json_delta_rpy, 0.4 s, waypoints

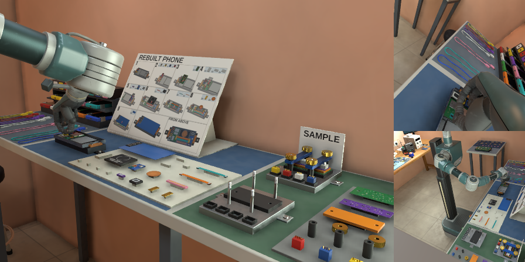R 509 179 29, 1 0 -100, 0 100 0, 0, tips 17 39 106, 19 51 107, 7 45 63, -10 43 57, -22 42 51. Base. Camera -48 -876 332, 72 65 -25, 68 -74 1

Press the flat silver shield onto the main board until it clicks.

{"arm": {"position": {"x": 4.1, "y": -1.4, "z": 2.7}, "thumb": {"thumb_x": 0.2, "thumb_y": 1.8, "thumb_z": -1.1}, "index": {"index_x": 0.1, "index_y": -1.7, "index_z": -1.2}, "middle": {"middle_x": 0.0, "middle_y": -0.3, "middle_z": 3.5}, "ring": {"ring_x": -0.1, "ring_y": -1.4, "ring_z": 2.7}, "little": {"little_x": 1.0, "little_y": -1.0, "little_z": 3.0}}, "base": {"forward": 0.1, "left": 0.0, "turn_left": 0.0}}
